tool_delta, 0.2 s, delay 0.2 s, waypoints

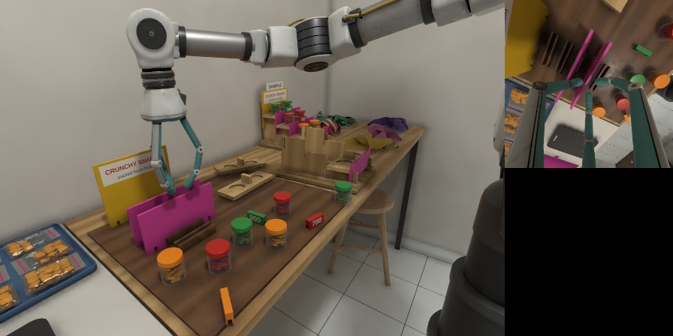R -177 234 523, -1 100 0, 76 1 -65, 28, tips 0 -20 200, 18 10 199, -17 10 200. Base. Camera 370, -2 36 93, 100 6 0

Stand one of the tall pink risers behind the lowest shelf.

R500500531499500500492t500505500i496498500m504498500 B500500500
